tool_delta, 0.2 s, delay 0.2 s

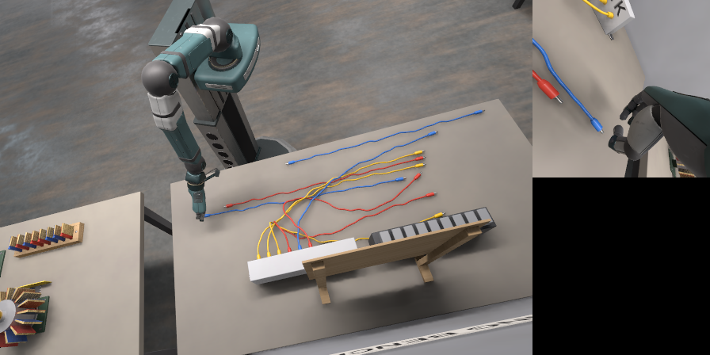R -490 1125 412, -36 93 -4, 13 0 -99, 6, tips 18 32 107, 18 63 108, 6 43 74. Base. Camera 2004, -17 89 43, 98 18 0

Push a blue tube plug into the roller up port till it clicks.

R513500508500501500499t500500500i500500500m500500500 B500500499
